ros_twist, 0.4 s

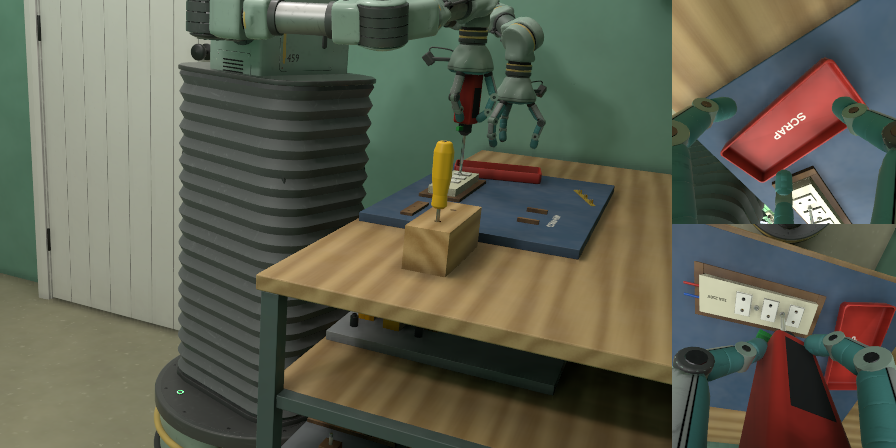R 401 197 976, 0 3 -100, -6 100 3, 39, tips 0 -24 145, 26 14 146, -25 12 146. L 393 406 903, 0 0 -100, 95 32 0, 93, tips 0 55 147, 47 -27 147, -47 -27 147. Base. Camera 1322 -1196 1180, -65 71 -27, 72 69 6

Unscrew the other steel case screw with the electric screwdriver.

right_twist: {linear: {x: 0.001, y: 0.001, z: -0.001}, angular: {x: 0.00, y: 0.00, z: 0.00}}
right_gripper: {position: 0.024}
right_thumb: {thumb_x: 0.000, thumb_y: 0.000, thumb_z: 0.000}
right_index: {index_x: 0.003, index_y: -0.003, index_z: 0.004}
right_middle: {middle_x: 0.000, middle_y: 0.000, middle_z: 0.000}
left_twist: {linear: {x: 0.000, y: 0.000, z: 0.000}, angular: {x: 0.00, y: 0.00, z: 0.00}}
left_gripper: {position: 0.093}
left_thumb: {thumb_x: 0.000, thumb_y: 0.000, thumb_z: 0.000}
left_index: {index_x: 0.000, index_y: 0.000, index_z: 0.000}
left_middle: {middle_x: 0.000, middle_y: 0.000, middle_z: 0.000}
cmd_vel: {linear: {x: 0.000, y: 0.000}, angular: {z: 0.000}}
